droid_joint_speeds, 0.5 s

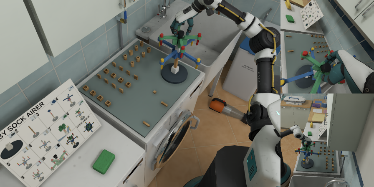R joints 25 114 74 124 -80 -25, 383 -615 1163, -1 0 -100, 98 19 -1, 41, tips 15 19 125, 24 75 125, 6 76 125, -10 40 61, -21 39 55. Torso joints 232. Base. Camera 463 367 1901, 8 -61 -79, -99 -13 0

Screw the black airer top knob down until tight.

[-0.86, 0.36, -0.89, 1.05, -0.44, -1.30, 0.56, 0.000, 0.000, 0.000, 0.000, 0.000, 0.000, 0.000, -0.002, -0.001, 0.000, 0.000, 0.008, 0.001, -0.002, 0.007, 0.000, 0.000, 0.000, 0.000]
